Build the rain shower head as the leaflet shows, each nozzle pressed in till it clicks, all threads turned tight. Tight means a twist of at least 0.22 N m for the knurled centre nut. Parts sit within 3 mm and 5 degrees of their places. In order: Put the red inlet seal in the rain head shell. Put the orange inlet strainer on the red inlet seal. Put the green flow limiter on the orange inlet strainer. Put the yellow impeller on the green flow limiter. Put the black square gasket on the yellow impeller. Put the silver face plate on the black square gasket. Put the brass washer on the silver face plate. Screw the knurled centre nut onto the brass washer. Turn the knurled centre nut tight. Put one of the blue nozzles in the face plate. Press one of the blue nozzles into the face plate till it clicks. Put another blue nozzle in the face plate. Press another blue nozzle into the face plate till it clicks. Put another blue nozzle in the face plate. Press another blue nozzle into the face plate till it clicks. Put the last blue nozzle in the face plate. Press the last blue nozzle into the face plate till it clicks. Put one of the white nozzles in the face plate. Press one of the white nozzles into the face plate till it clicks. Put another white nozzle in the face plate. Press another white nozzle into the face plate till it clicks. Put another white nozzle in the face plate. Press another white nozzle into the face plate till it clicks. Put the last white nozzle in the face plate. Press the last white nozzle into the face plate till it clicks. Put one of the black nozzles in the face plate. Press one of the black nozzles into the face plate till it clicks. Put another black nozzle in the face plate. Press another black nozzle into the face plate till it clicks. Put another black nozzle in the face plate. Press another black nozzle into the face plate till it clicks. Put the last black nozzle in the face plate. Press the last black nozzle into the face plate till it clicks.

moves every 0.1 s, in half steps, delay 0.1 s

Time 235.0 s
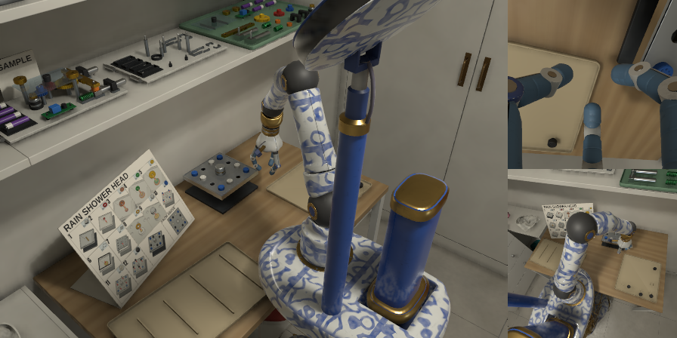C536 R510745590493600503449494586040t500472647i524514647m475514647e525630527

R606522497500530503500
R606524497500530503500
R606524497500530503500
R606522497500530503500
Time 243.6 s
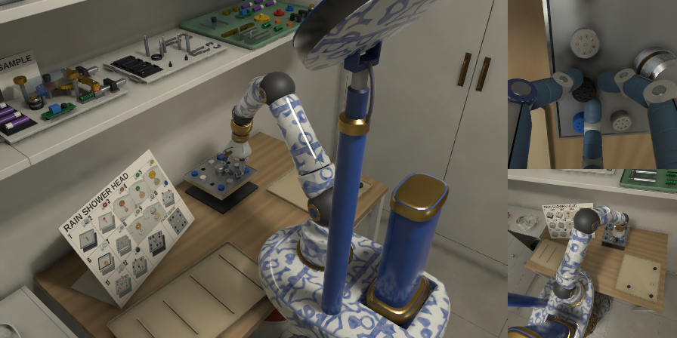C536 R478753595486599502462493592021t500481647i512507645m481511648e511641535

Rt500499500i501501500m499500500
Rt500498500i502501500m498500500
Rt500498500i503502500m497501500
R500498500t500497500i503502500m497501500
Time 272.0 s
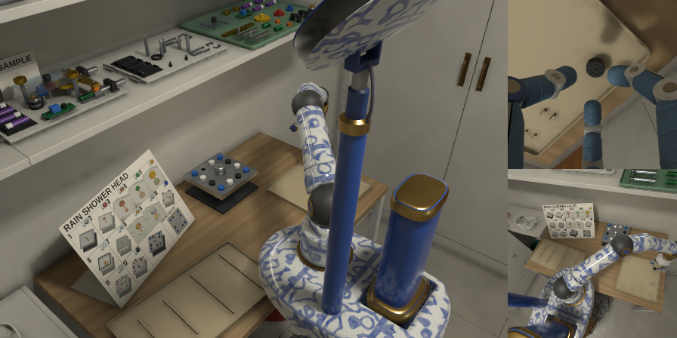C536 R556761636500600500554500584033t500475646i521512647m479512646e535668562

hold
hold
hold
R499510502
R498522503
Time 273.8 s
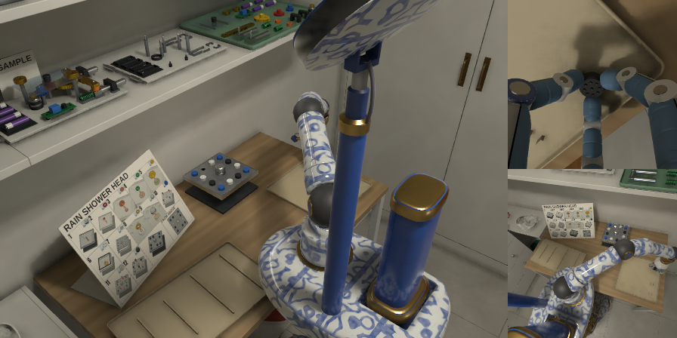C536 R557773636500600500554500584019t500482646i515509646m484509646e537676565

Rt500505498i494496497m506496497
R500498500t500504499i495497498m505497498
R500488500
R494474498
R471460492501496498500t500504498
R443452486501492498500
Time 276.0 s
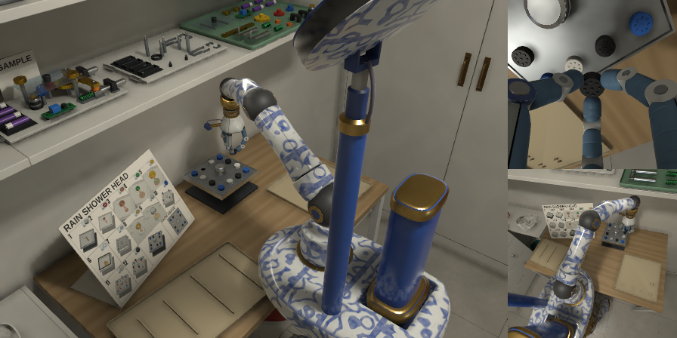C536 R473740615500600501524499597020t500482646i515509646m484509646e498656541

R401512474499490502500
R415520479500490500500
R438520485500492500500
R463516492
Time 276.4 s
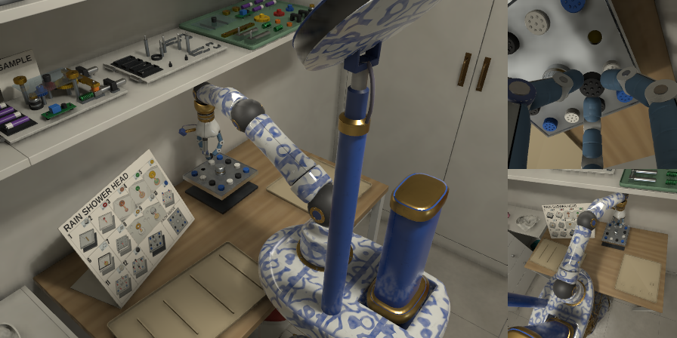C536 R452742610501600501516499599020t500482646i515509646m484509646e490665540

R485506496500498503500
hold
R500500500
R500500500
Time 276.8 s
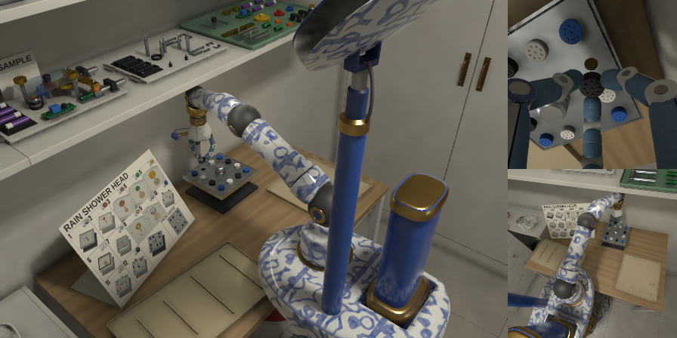C536 R447744609500600501514499599020t500482646i515509646m484509646e489668540

hold
R501506498
R500516500
R500526500
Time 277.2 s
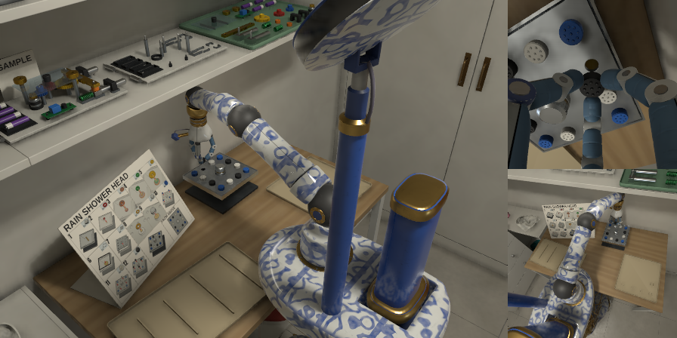C536 R447745609500600501514499599020t500482646i515509646m484509646e489668540

R502532501
R501528498
R500522500
R500516500
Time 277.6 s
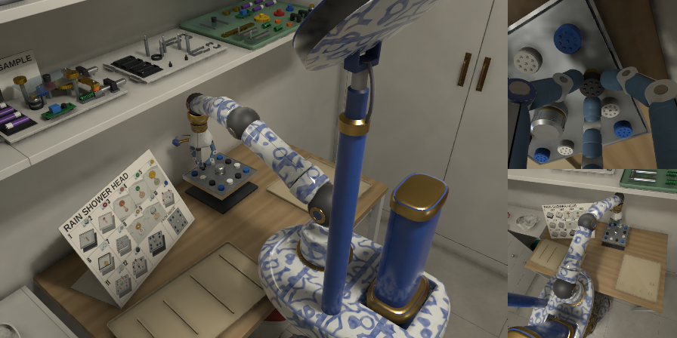C536 R447752609500600501514500599020t500482646i515509646m484509646e488670541

R500512500
R500506500
R500502500
hold
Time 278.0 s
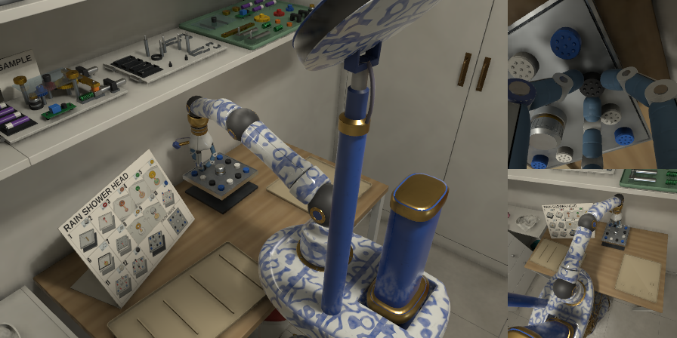C536 R447754609500600501514499599020t500482646i515509646m484509646e488671541

hold
Rt500502499i498499499m502498499
Rt500499500i500499500m500499500
Ri501500500m499501500
Rt500498500i501501500m499501500
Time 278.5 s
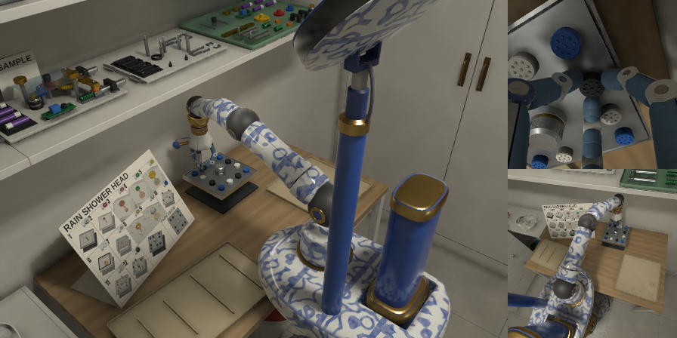C536 R447754609500600501514499599021t500481646i516509647m484509646e488671541

Rt500498500i502501500m498501500
R500498500t500497500i503502500m497502500
R500490500500498500500i504502500
R500482500t500498500i503502500
R500478500t500498500
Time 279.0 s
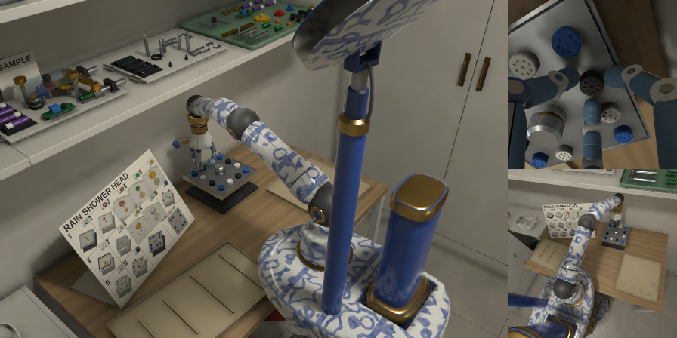C536 R447752609500600501513499599029t500478646i519511647m480511646e488670541

R500480500t500502500i497499500m502499500
R500488500t500504500i496498500m504498500
R500496500500502500500i496498500
Rt500504500i496497500m504498500
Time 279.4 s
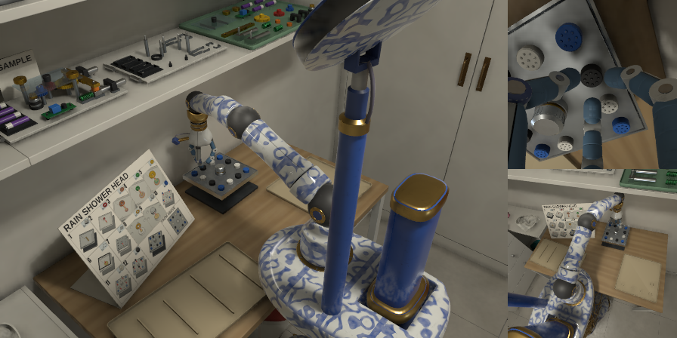C536 R447749609500600501513499599025t500480646i518510647m482510646e488669541

Rt500504500i496497500m504498500
R502502501t500504500i496497500m504498500
Rt500504500i495498500m504497500
R500500500t500504500i495498500m504497500
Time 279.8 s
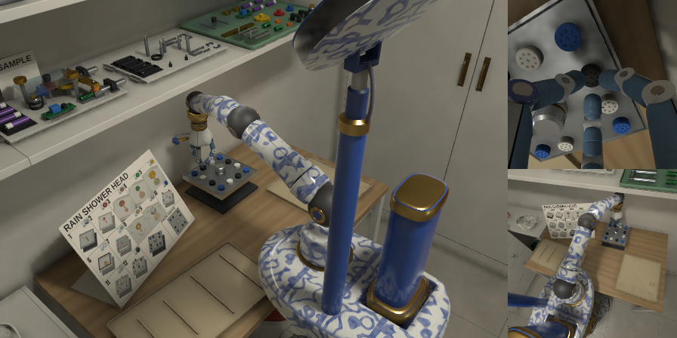C536 R447750609500600501514499599015t500485646i513507647m487508646e488669541

Rt500504500i495497500m504497500
Rt500504500i495497500m504498500
Rt500504500i495497500m504498500
Rt500504500i495497499m505498500
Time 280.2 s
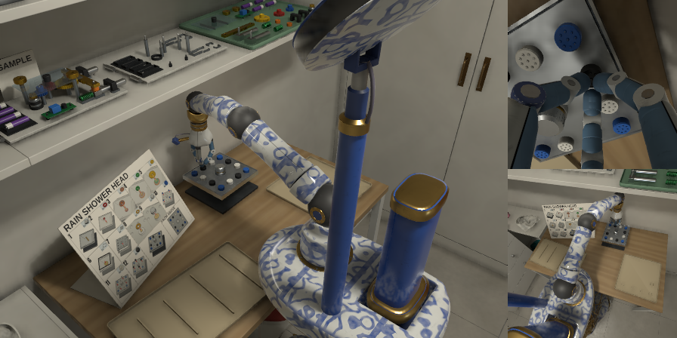C536 R447750609500600501514499599003t500490646i508504647m491505647e488669541

R500500500t500504500m505497500
R500504500t500505500i497498499
R500510500t500504498i494496497m505497497
R500516500t500505498i492496496m507496496
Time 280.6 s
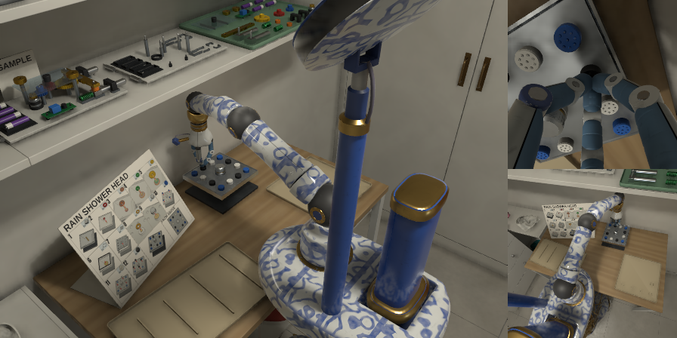C536 R447750609500600501514499599000t500492648i507504648m493504648e488669541

R501520498
R501526498t500505498
R500530500
hold
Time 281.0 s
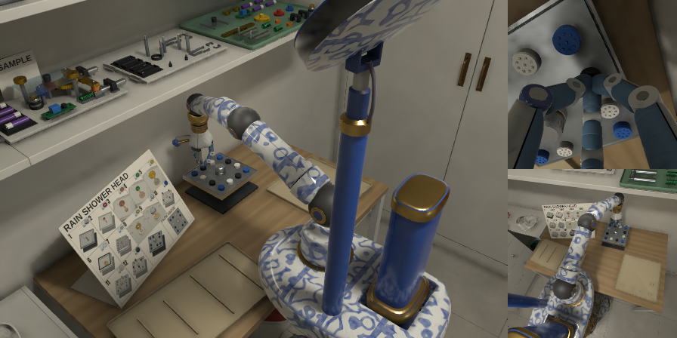C536 R446751609499600501513499599000t500493647i505503647m494503647e488670541

hold
R503534500
R503540500
hold
hold
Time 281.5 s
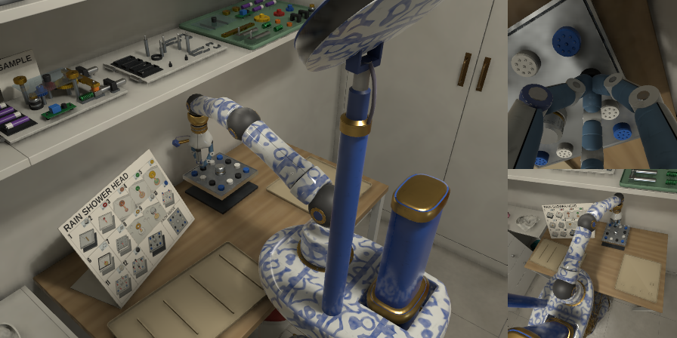C536 R446752609499600502513499599000t500493647i506503647m494503647e488670541

R502516501
R503496500i494496497
R503486500t500497499i501500499m499501499
R502474497t500484500i513508500m487508500
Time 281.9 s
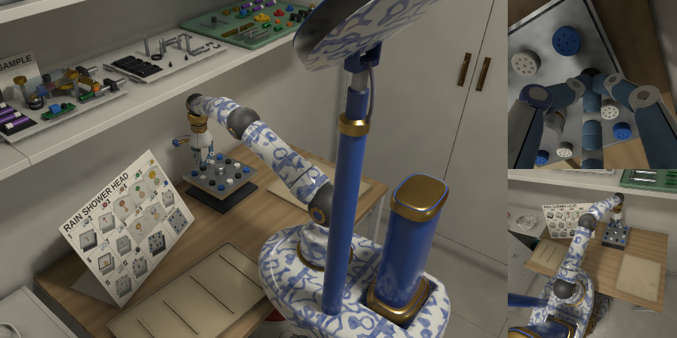C536 R446751609500600501514500599000t500492647i506503647m494504647e488670541

R506458492t500478499i521512499m479512499
R512444484t500479500i520512500m480511500
R519428479
R521420476
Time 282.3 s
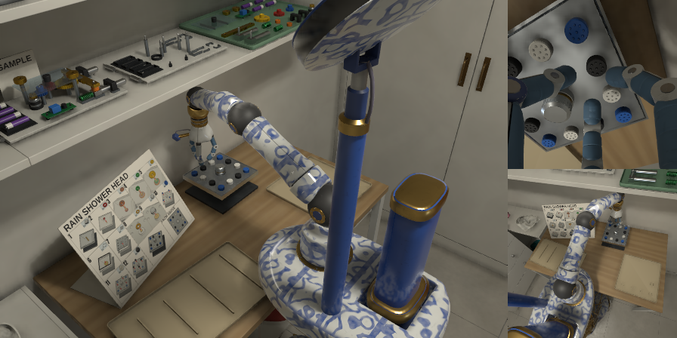C536 R448743607499600501514499599038t500472647i523513647m477513647e489663538

R518424476
R516436479
R511456486
R506474492
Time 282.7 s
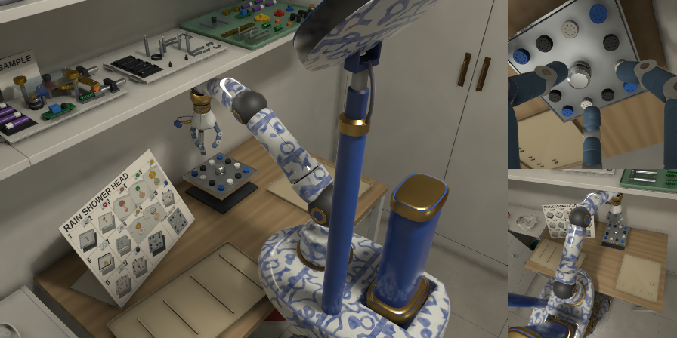C536 R452727602499600501514499599050t500467647i528517647m471516647e493652532

R502488497
hold
hold
hold
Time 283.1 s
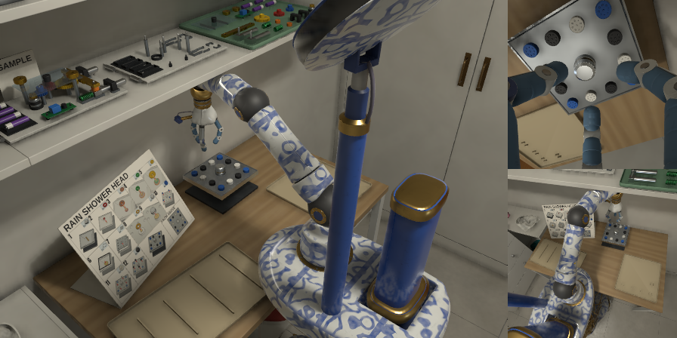C536 R453723601500600501514499599050t500467647i529517647m471516647e494650531

hold
hold
hold
hold
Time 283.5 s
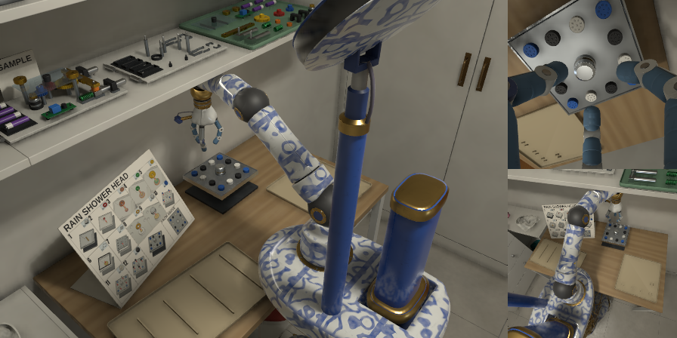C536 R453723601500600501514499599050t500467647i529517647m471516647e494650531

hold
hold
hold
hold
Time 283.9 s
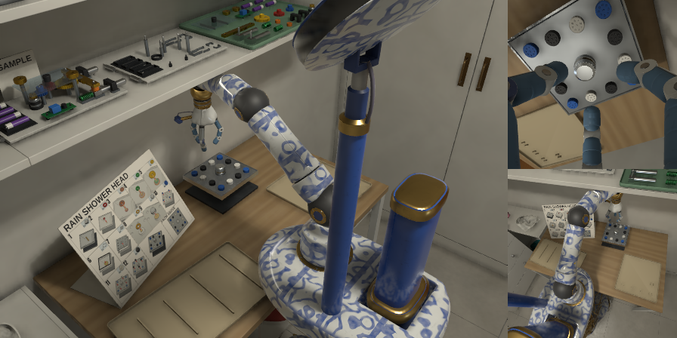C536 R453723601500600501514499599050t500467647i529517647m471516647e494650531

done
